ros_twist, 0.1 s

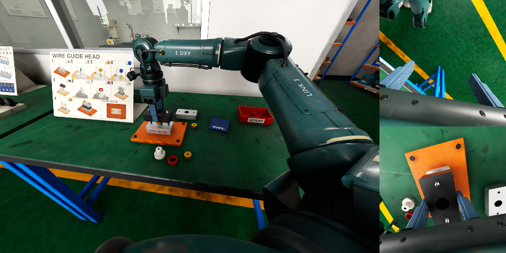R 526 -130 92, 0 0 -100, 80 -60 0, 52. L 264 387 240, 0 0 -100, 0 100 0, 110. Base. Head -28 37. Camera 106 -41 344, 70 -37 -60, -47 -88 0

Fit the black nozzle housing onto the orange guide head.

right_twist: {linear: {x: -0.005, y: -0.008, z: -0.023}, angular: {x: 0.00, y: 0.00, z: 0.00}}
right_gripper: {position: 0.042}
left_twist: {linear: {x: 0.000, y: 0.000, z: 0.000}, angular: {x: 0.00, y: 0.00, z: 0.00}}
left_gripper: {position: 0.110}
cmd_vel: {linear: {x: 0.000, y: 0.000}, angular: {z: 0.00}}
head: {pan: 0.00, tilt: 0.00}
